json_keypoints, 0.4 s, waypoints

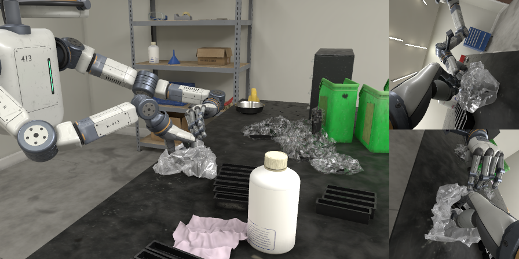R 496 103 32, 11 -2 -99, 45 89 3, 27, tips 20 57 116, 22 104 125, 4 95 125, -10 40 66, -21 39 60. L 518 178 97, 34 -69 -64, 41 72 -56, 0, tips 13 -41 124, 23 -50 126, 3 -46 124, -12 -47 122, -28 -84 109. Camera 890 -741 425, -37 88 -29, 92 38 -1
{"right": {"points": [483.2, 106.0, 151.5, 485.3, 82.4, 31.6, 506.5, 124.3, 32.9], "thumb": [19.6, 57.5, 116.3], "index": [21.8, 104.3, 124.7], "middle": [3.9, 94.6, 125.1], "ring": [-9.6, 40.3, 65.9], "little": [-21.2, 39.1, 59.9]}, "left": {"points": [477.6, 261.2, 173.9, 522.4, 185.5, 91.7, 514.2, 171.1, 102.9], "thumb": [12.7, -41.0, 123.7], "index": [22.6, -50.2, 125.6], "middle": [3.1, -45.7, 124.3], "ring": [-12.3, -46.9, 122.0], "little": [-27.7, -83.7, 109.4]}}

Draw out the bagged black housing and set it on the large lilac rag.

{"right": {"points": [483.2, 106.3, 151.7, 485.9, 84.0, 31.7, 505.8, 123.3, 33.0], "thumb": [19.6, 56.9, 116.2], "index": [21.9, 106.9, 123.5], "middle": [3.9, 89.6, 125.1], "ring": [-9.7, 40.3, 65.2], "little": [-20.5, 39.1, 59.1]}, "left": {"points": [477.9, 261.2, 173.9, 522.7, 185.5, 91.6, 514.4, 171.1, 102.8], "thumb": [17.3, -60.5, 115.7], "index": [19.6, -35.7, 119.7], "middle": [4.5, -41.2, 121.8], "ring": [-12.3, -47.0, 122.0]}}
